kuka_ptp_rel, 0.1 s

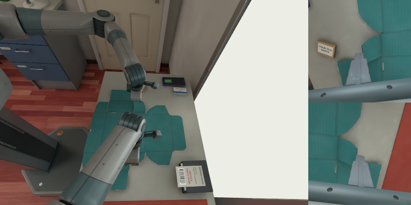R joints 92 25 -107 92 85 -86 68, 634 -165 64, 0 -23 -97, 0 -97 23, 0. L joints 82 27 -91 93 76 -98 67, 632 169 65, 0 23 -97, 1 -97 -23, 0. Torso joints 714. Base. Camera 667 -285 713, 7 55 -83, 100 -2 8

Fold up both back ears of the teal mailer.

R: PTP_REL {A1 -1.09, A2 2.77, A3 0.91, A4 0.63, A5 0.09, A6 2.52, A7 -2.21}
L: PTP_REL {A1 -1.27, A2 2.69, A3 1.15, A4 0.87, A5 0.19, A6 2.76, A7 -1.73}
